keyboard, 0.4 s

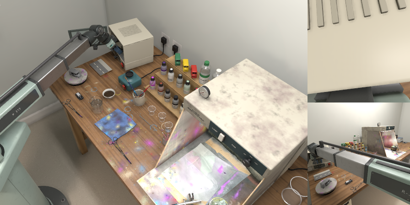R -217 1076 1411, 49 83 26, 46 0 -89, 27. Camera 1957, 0 74 67, 100 0 0

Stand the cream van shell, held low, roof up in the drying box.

> d1 f1 z19
